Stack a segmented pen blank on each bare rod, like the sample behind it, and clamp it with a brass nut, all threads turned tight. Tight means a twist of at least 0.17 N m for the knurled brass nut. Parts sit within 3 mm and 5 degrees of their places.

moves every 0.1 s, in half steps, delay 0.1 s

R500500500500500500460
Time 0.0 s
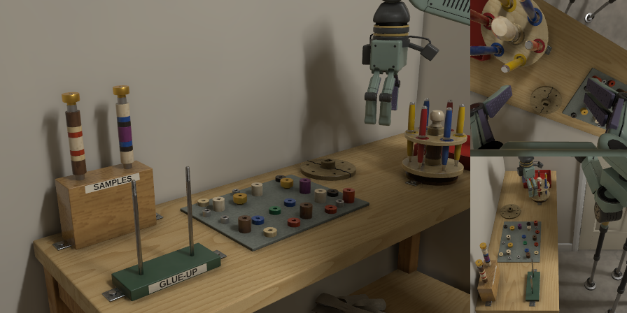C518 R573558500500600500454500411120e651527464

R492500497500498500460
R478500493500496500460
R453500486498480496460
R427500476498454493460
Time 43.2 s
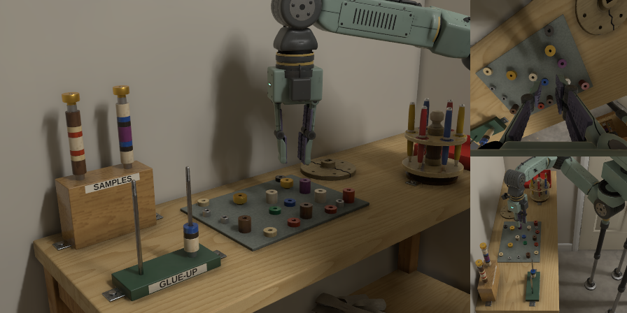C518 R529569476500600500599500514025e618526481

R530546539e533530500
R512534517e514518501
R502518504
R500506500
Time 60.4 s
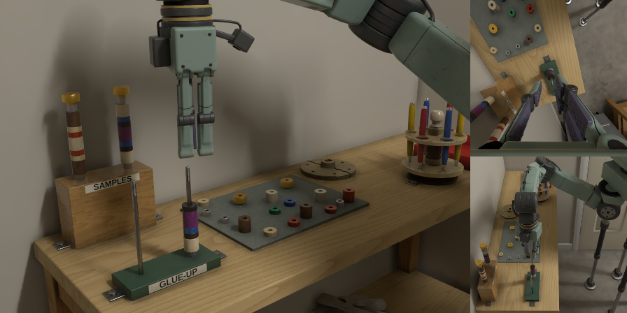C518 R489544423499600500531500405025e564508467

R560530573e572526544
R562542577e578534544
R561546574e579536539
R563548572e578538534
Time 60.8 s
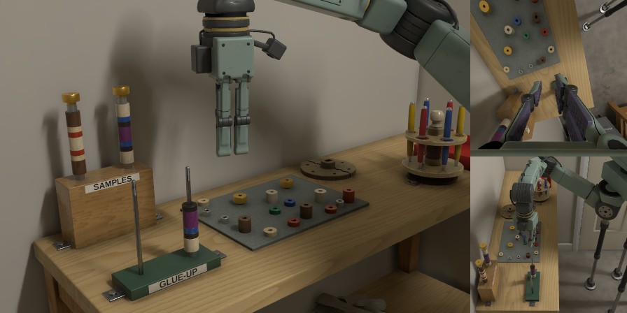C518 R502552439499600500531500405025e581515476

R560548573e577538528
R560550573e578540524
R560550573e578540518
R561552571e583522507
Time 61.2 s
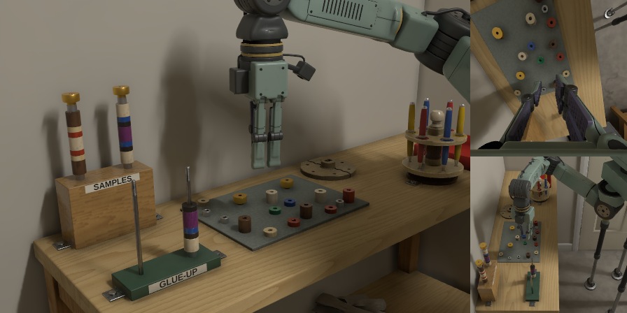C518 R513561453499600500531500405025e594522481

R555556566e580508499
R546556554e562514498
R528548535
R512534514
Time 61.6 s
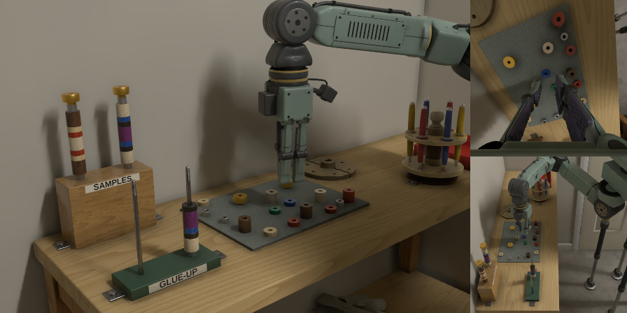C518 R524574466499600499531500405025e612528483

R502518504
hold
R500500500
hold
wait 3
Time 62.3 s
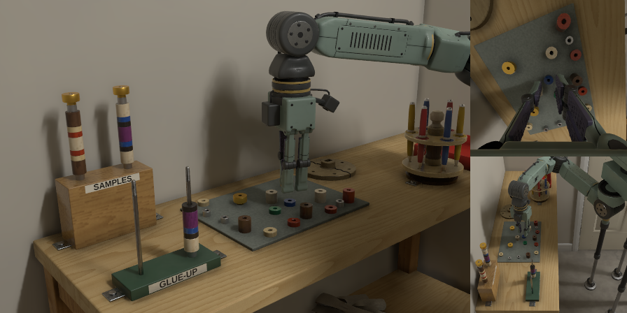C518 R524576467500600500531500405025e612529483

R500508500
R501516498
R501526498
R500530500
R500528500
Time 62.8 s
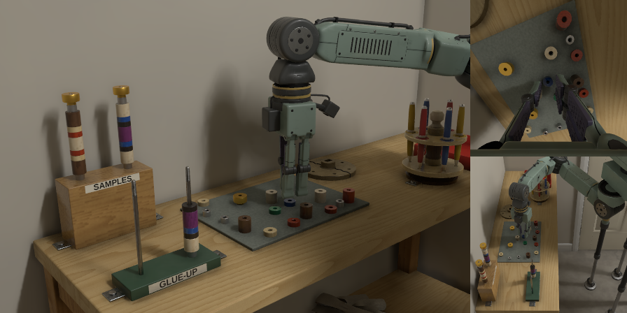C518 R524579467500600500531500405025e613531483

R500518500
R500510500
Re501494498
R500500500
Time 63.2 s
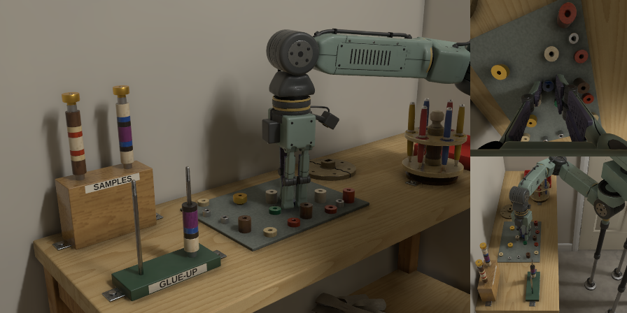C518 R524584467500600500531500405025e613533484

R502498501500500500475
hold
R500500500
hold
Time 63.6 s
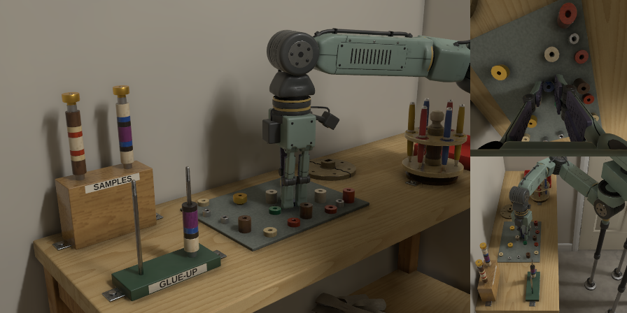C518 R525584467500600500531500405019e613533484

hold
hold
hold
hold
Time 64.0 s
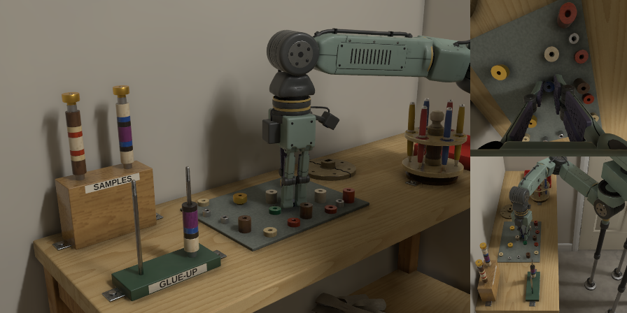C518 R525584467500600500531500405018e613533484

R500486500
R500470500
R498444499
R493424492500498500500e486460492
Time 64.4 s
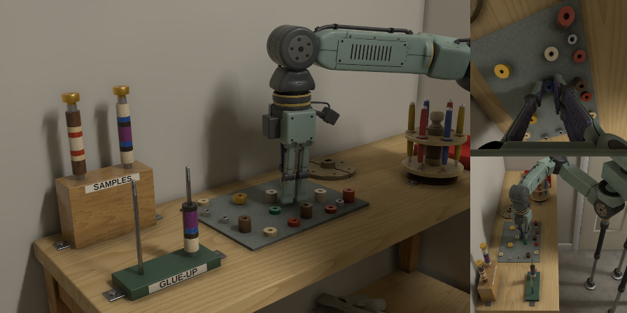C518 R525581467500600500531500405018e613531483

R477418474501494498500e465454493
R459428452501490498500e442454493
R446444437500486500500e431460491
R440452427500484500500e422464489
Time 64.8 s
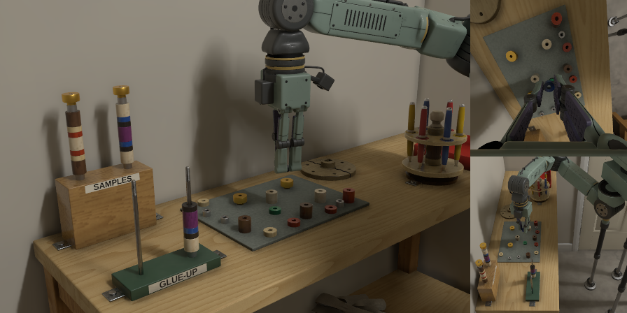C518 R518563459500600500536500407018e602520481

R440458427500484500500e420468485
R439460426499484502500e418472481
R439460426499484502500e419474477
R439460426499482502500e418472471
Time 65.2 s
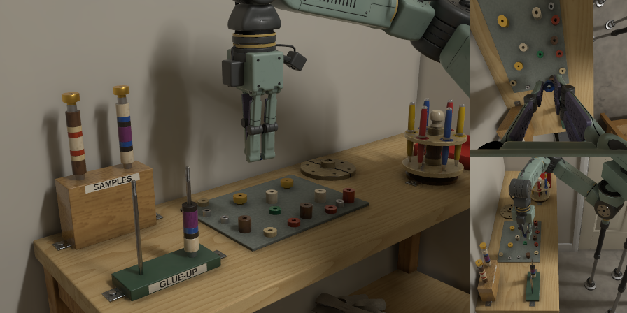C518 R506554443500600500547500412018e584514477

R435460424500482500500e416474464
R435464424500484500500e417476460
R439474426499486502500e423482459
R445484434499488502500e433488462
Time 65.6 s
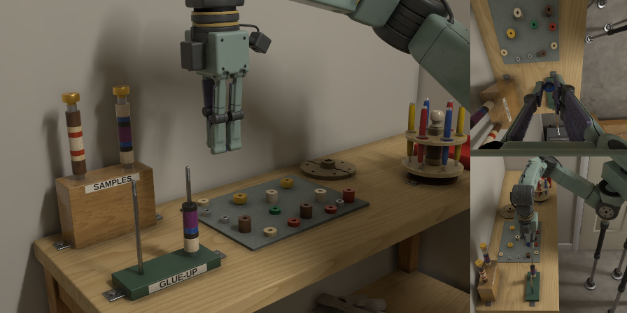C518 R494546429501600500557500418018e570509470

R462500455
R479512475
R492516491
R498514499
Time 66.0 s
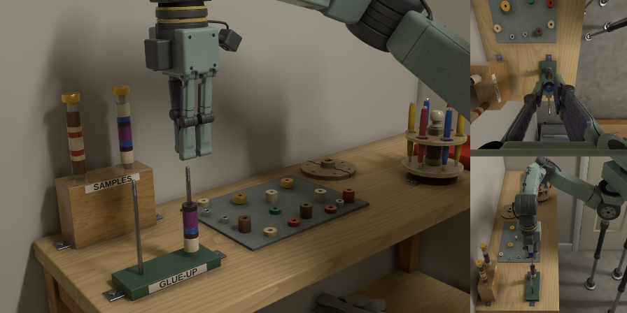C518 R486546418500600500561500421018e560508464

R500508500
hold
hold
R502504501
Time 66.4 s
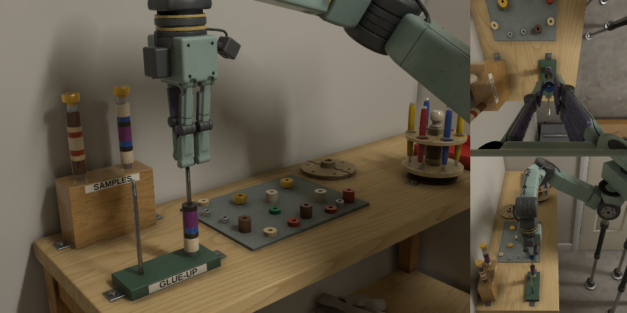C518 R485547418500600500561500421018e559509464

R502512501
R500520500
R498530499500498500500
R500546500e501514508
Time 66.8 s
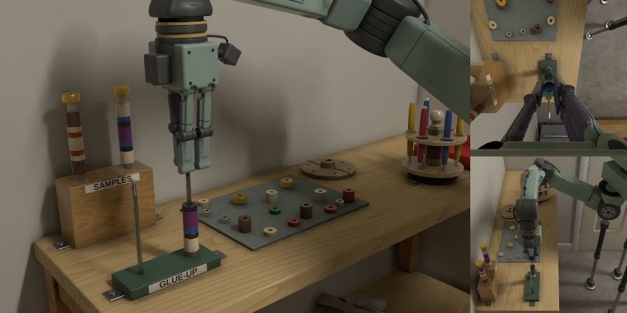C518 R485551418500600500561500421018e559511465

R500556500
R500546500
R500532500
R500516500
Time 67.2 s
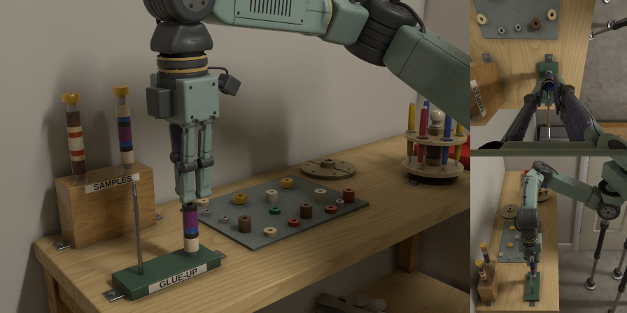C518 R485561418500600500562500421018e559515467

hold
hold
hold
R500498500500500500510
R500500500500500500507
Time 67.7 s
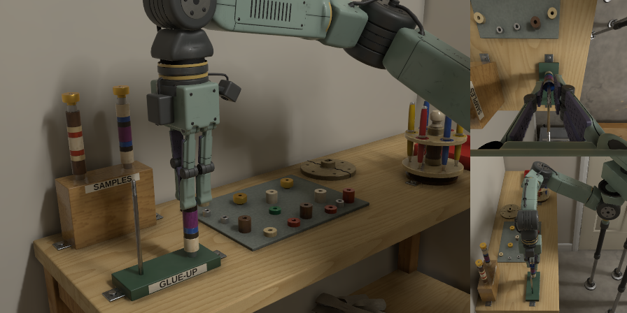C518 R485562418500600500562500421018e559515468

R500500500
hold
hold
hold
R500486500
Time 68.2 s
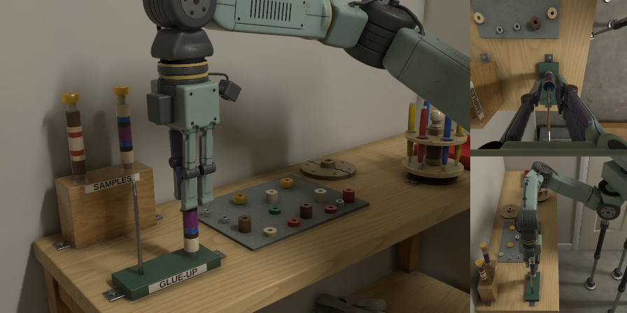C518 R485562418500600500562500421025e559515468

R500470500
R500444500e501472486
R502424501500496500500e504464482
R513426510500492500500e510470490
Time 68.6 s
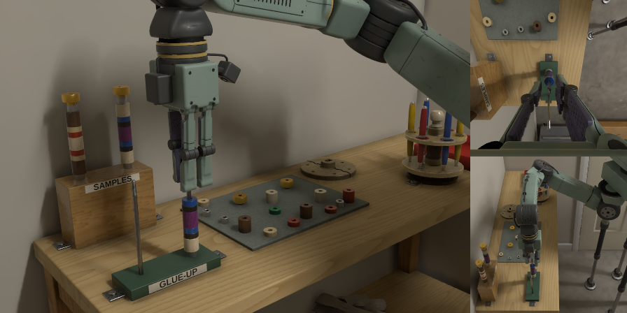C518 R485553418500600500562500421025e560513466

R525446523500490500500e523484503
R545480543500490500500e545500523
R559510557500488500500e564516538
R570526566501488498500e577526545
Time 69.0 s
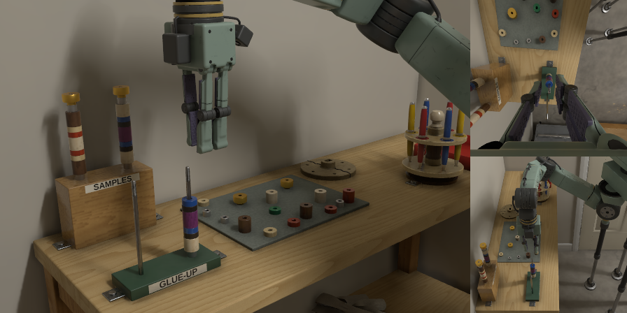C518 R492544424500600500568500426025e565509467

R572534567501488498500e579536545
R570540566500488500500e582542542
R569542567500488500500e584544536
R569540567500488497500e586538527
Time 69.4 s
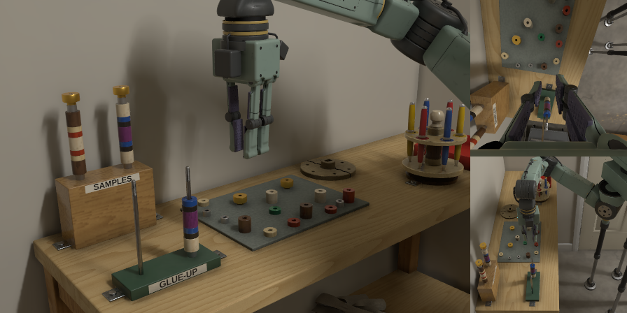C518 R509553441499600500575501434025e587519479

R569540567501488498500e597514513
R570540566501488498500e596514507
R572538564501490498500e590524505
R570542566498490499500e596514494
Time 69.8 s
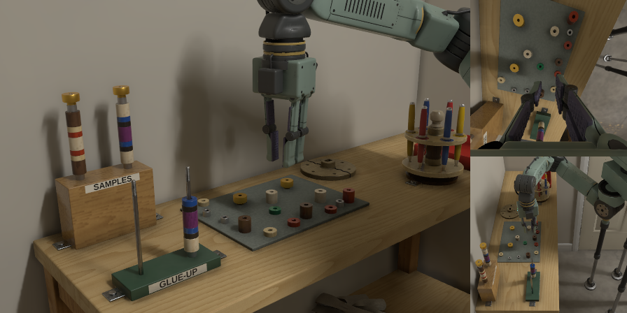C518 R522560454500600500580500440025e602522481

R568544566500488500500e590514489
R563546560501490498500e577528492
R551550548501492498500e559538496
R530544529e534534499
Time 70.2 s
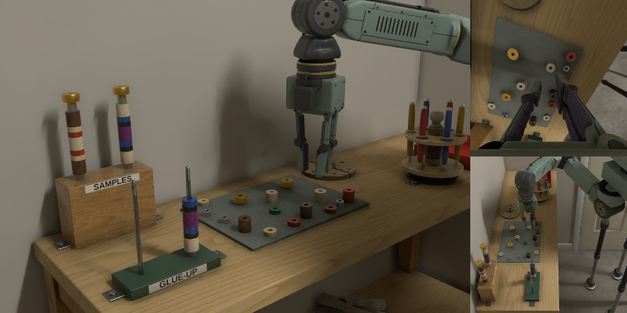C518 R537572468500600500585500447025e624529481

R514534514e516520500
R505518504
R500506500500500500500
hold
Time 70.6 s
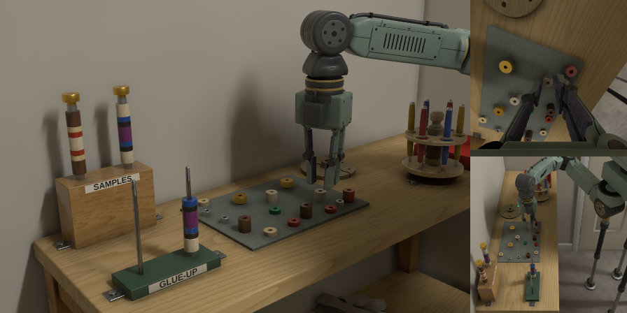C518 R538576470500600500585500447025e627532481

hold
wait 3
R500510500
R500520500
R500524500
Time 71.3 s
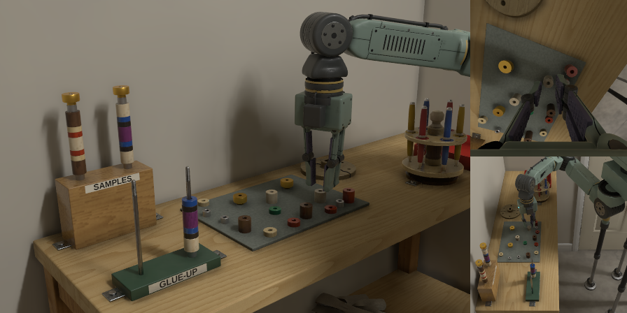C518 R538578470500600500585500447025e627533481

R500520500
R500512500
hold
hold
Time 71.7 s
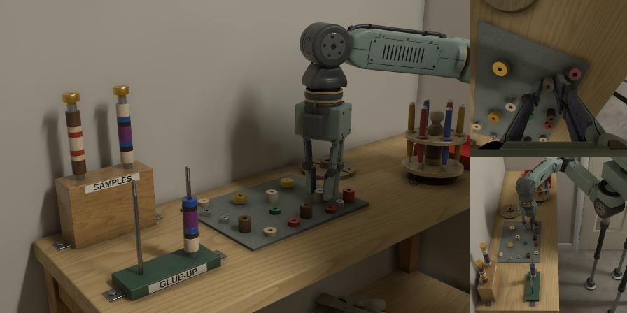C518 R538581470500600500585500447025e627535481

R500500500500500500475
hold
hold
hold
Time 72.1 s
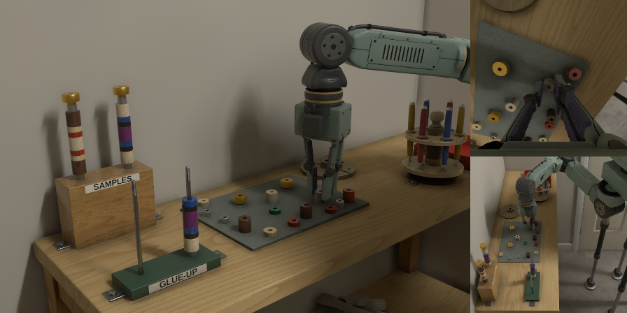C518 R538581470500600500585500447019e627535481

hold
hold
hold
hold
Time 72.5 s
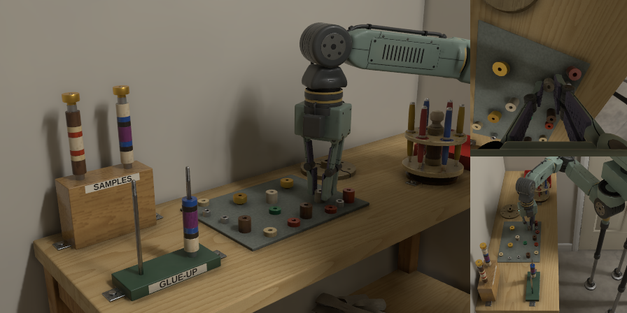C518 R538581470500600500585500447018e627535481

R500486500
R500470500
R498444499e495462493
R493424492500498500500e494424482
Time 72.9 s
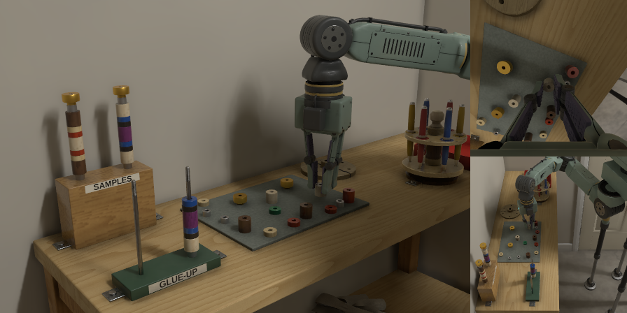C518 R538575470500600500585500447018e626531481

R474420475500492500500e471418485
R453430456500488500500e445440495
R436448442498484499500
R430460434500482500500e411482509
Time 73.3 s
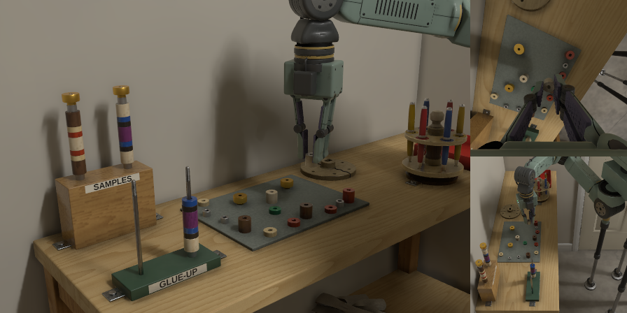C518 R532561463500600500588500452018e621519479

R428464430500482500500e407484505
R428466430499484502500e408476497
R428466433499484502500e412472489
R428466433499482502500e411474483
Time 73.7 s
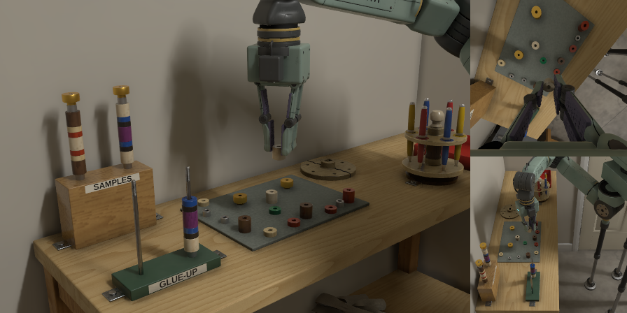C518 R516553448500600500593500464018e601514479

R428466430500482500500e409474477
R428466430502482501500e411474471
R429468431500482503500e414478467
R426470432499482502500e413482462
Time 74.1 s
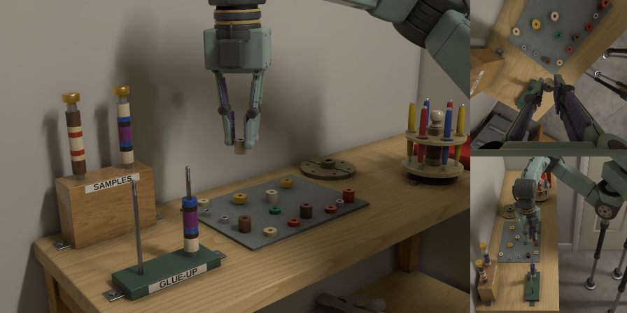C518 R499545431500600500598500479018e577507471

R430478434499486502500e416490462
R437488440500490503500e422504466
R457500458500492503500
R476512479
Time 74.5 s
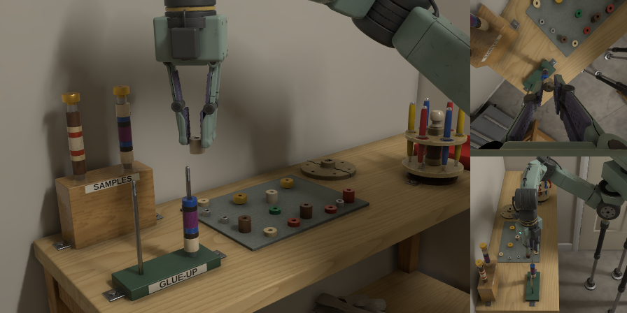C518 R487542419500600500599500487018e563506465

R491516493
R498514499
R500508500
hold
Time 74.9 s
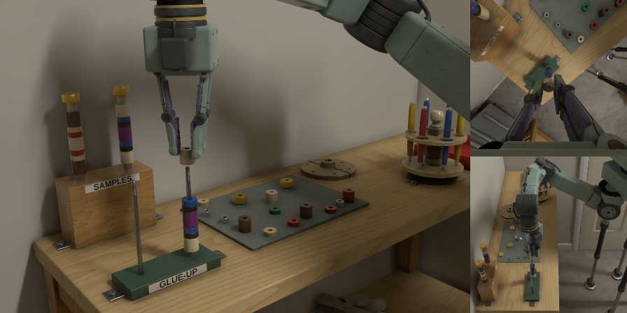C518 R485545417500600500599500488018e559508464

hold
R499500502
R499502502
R499510502
R500518500
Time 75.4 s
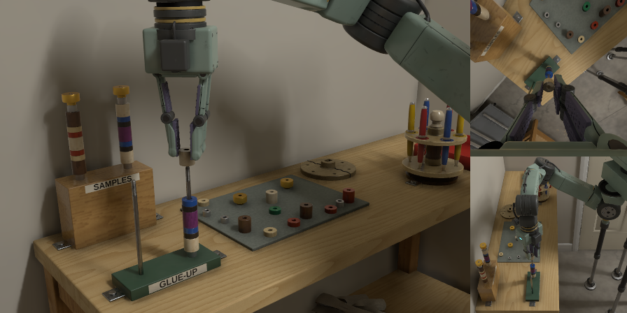C518 R485546418500600500599500488018e559509464

R500534500
R500548500e503516510
R500550500e503516510
R500538500e501514508
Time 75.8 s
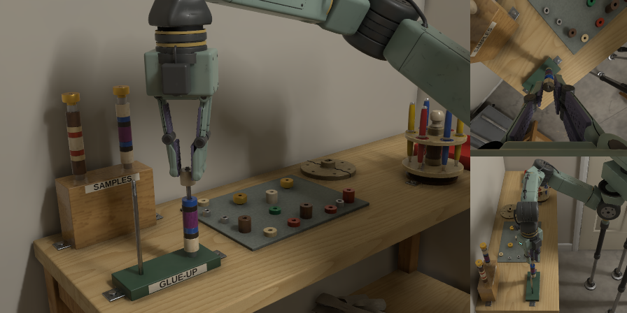C518 R485554417500600500599500488018e559512466

R500522500
hold
hold
hold
R500500500500500500510
